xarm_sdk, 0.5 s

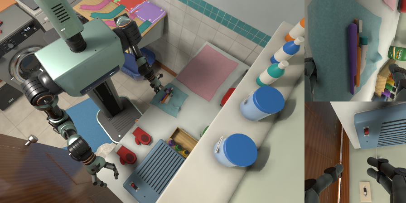R 510 -260 1094, 77 0 -64, 0 100 0, 45, tips 0 -32 145, 12 31 146, -12 30 146. L 277 324 882, 75 14 -64, 63 12 77, 126, tips 0 73 145, 12 -72 146, -12 -72 146. Base. Camera 611 -73 2033, -28 24 -93, 64 77 0
right.set_servo_cartesian([509.8, -260.0, 1093.8, 180.0, 50.0, -180.0])
right.set_gripper_position(305)
right.move_thumb(0.0, -32.0, 145.2)
right.move_index(11.5, 30.6, 146.5)
right.move_middle(-11.5, 30.1, 146.4)
left.set_servo_cartesian([277.0, 323.8, 882.4, 130.0, 0.1, 100.6])
left.set_gripper_position(850)
left.move_thumb(0.0, 73.4, 145.2)
left.move_index(11.5, -71.7, 146.3)
left.move_middle(-11.5, -72.4, 146.1)
base.move(0.0, 0.0, 0.0)

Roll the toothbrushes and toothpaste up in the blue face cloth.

right.set_servo_cartesian([509.8, -260.0, 1093.8, 179.9, 50.0, -180.0])
right.set_gripper_position(306)
right.move_thumb(0.0, -32.1, 145.2)
right.move_index(11.5, 31.0, 146.8)
right.move_middle(-11.5, 31.1, 146.1)
left.set_servo_cartesian([272.6, 323.0, 908.6, 129.9, 0.1, 100.5])
left.set_gripper_position(847)
left.move_thumb(0.0, 72.8, 145.2)
left.move_index(11.5, -70.7, 146.4)
left.move_middle(-11.5, -71.8, 146.3)
base.move(0.1, 0.0, 0.0)
